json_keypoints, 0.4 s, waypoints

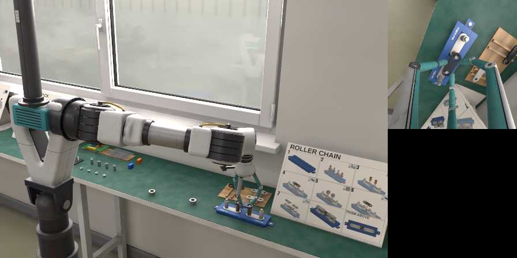R 484 -535 61, 11 0 -99, 99 -8 11, 36, tips 0 -21 200, 22 13 199, -24 13 199. Base. Camera -847 -948 893, 84 41 -35, 44 -90 1
{"arm": {"points": [469.9, -535.1, 180.3, 455.9, -533.0, 57.9, 511.5, -537.5, 64.4], "thumb": [0.0, -20.7, 199.8], "index": [22.4, 13.4, 199.2], "middle": [-23.6, 12.5, 199.2]}, "base": [0.0, 0.0, 0.000]}

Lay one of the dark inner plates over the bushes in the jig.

{"arm": {"points": [469.3, -535.1, 174.2, 462.7, -533.6, 52.6, 503.6, -536.9, 57.4], "thumb": [0.0, -13.0, 198.0], "index": [20.2, 7.1, 197.9], "middle": [-21.7, 7.2, 198.3]}}
